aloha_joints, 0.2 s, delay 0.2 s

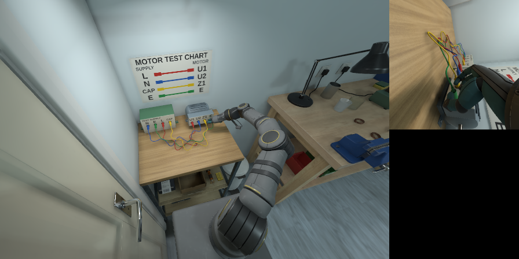R joints 55 73 51 62 11 59 -139, 607 -122 57, 55 16 -82, -3 98 18, 12, tips 14 22 90, 14 57 91, 6 37 62. Torso joints 571. Base. Head -14 48. Camera 17 138 693, 65 -17 -74, -25 -97 0
[0.959, 1.268, 0.887, 1.074, 0.185, 1.026, -2.433, 0.15, 0.014, 0.022, 0.090, 0.014, 0.057, 0.091, 0.006, 0.037, 0.062, 0.571, 0.000, 0.000, 0.000, -0.252, 0.831]

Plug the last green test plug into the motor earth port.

[1.003, 1.229, 0.899, 1.145, 0.192, 1.013, -2.437, 0.15, 0.014, 0.022, 0.090, 0.014, 0.057, 0.091, 0.005, 0.037, 0.062, 0.572, 0.000, 0.000, 0.000, -0.252, 0.831]
